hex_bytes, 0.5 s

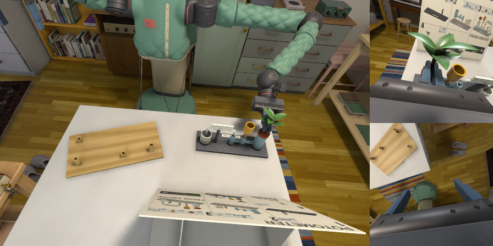R -487 311 630, 0 100 0, -99 0 14, 110. L 343 579 460, -12 36 -92, -99 0 13, 6. Camera 713, 4 77 63, 100 -6 0

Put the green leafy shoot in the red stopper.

80D7FB80780080080000084B7EF7F37FC7F37FBC35
